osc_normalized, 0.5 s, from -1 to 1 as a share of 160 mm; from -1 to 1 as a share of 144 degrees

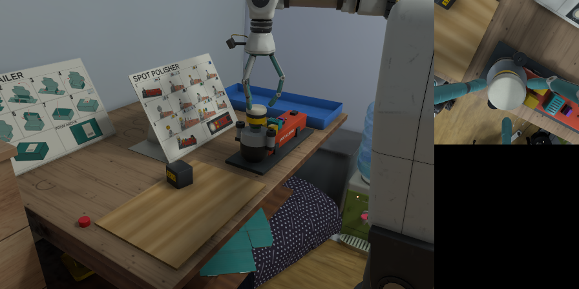R 493 -417 950, 0 0 -100, 0 -100 0, 67, tips 0 -40 199, 34 20 199, -35 20 199. Base. Camera -3 468 1297, 53 -73 -44, -81 -59 0

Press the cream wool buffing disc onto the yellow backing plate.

[0.002, -0.001, 0.003, 0.000, 0.000, 0.000, 0.48, 0.000, 0.073, 0.000, -0.064, -0.039, 0.000, 0.063, -0.039, 0.000, 0.000, 0.000, 0.000]
